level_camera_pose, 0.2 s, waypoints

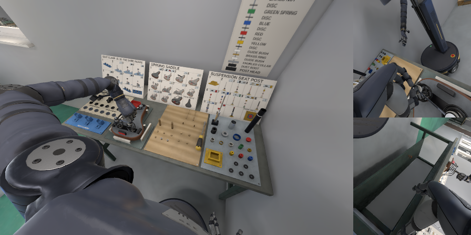R 233 746 -12, 52 30 80, -86 22 47, 96, tips 15 -12 123, 21 106 124, 4 106 125, -13 107 122, -28 104 102. L -272 527 432, 0 100 0, -68 0 73, 0, tips 18 -35 106, 19 -56 108, 6 -45 62, -10 -43 55, -22 -42 51. Head 32 49. Camera 1448, 0 75 66, 100 0 0
R558686247552530580414522547096t500500500i500500500m500500500r500500500l500500500 L432632358500600500432500573000t500500500i500500500m500500500r500500500l500500500 E500500

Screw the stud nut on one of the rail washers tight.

L432632358499600500418500557003t499502500i500498500
